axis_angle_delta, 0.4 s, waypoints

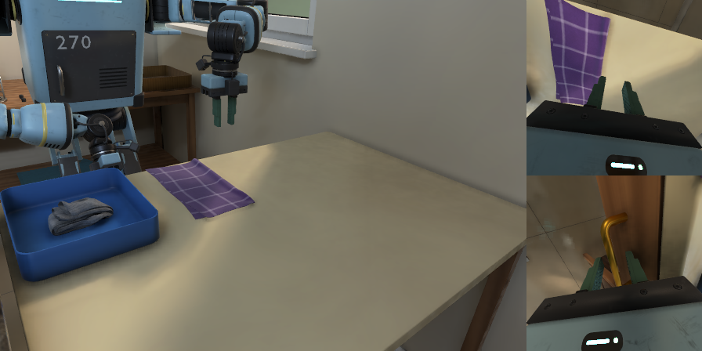R 397 -59 717, 55 1 -83, 83 2 55, 40. L 535 200 947, 0 0 -100, -1 100 0, 31. Base. Camera 1366 -308 1246, -71 56 -42, 59 80 5

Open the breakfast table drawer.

right position: 0.6 0.1 -0.8; rotation: 0.67 -0.06 0.74 0.2; gripper: 0.0
left position: 0.0 0.0 -0.1; rotation: -1.00 0.08 -0.05 0.3; gripper: 3.0
base: 0.0 0.0 0.0
